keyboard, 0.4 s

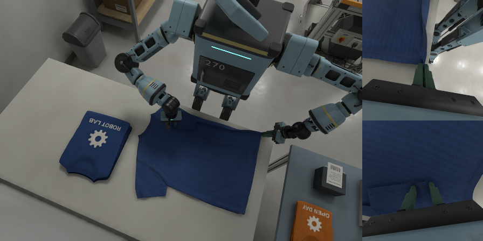R -14 1143 502, 1 100 -8, -100 0 -6, 33. L 521 1131 447, -54 82 21, 36 0 93, 2. Base. Camera 1159, 3 91 42, 100 -4 0

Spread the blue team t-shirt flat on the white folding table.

R> d4 f1 x18 L> x2
